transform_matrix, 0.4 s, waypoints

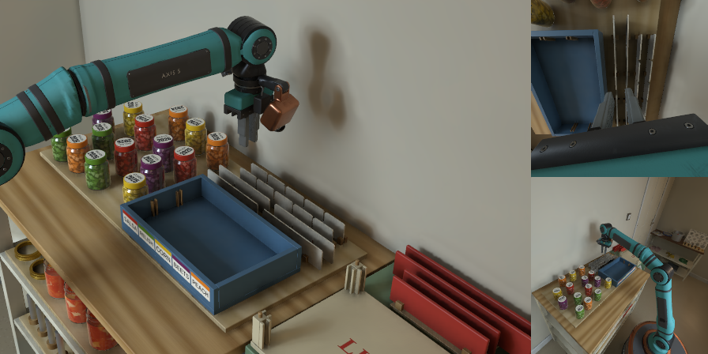R 848 159 203, 0 0 -100, 87 50 0, 20. Camera 371 -1114 946, 32 79 -53, 93 -36 3
matrix: -0.499 0.867 -0.004 0.848 0.867 0.499 0.002 0.159 0.004 -0.003 -1.000 0.203; gripper: 0.020

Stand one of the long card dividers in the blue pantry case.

matrix: -0.305 0.952 0.002 0.920 0.952 0.305 0.001 0.116 0.001 0.002 -1.000 0.093
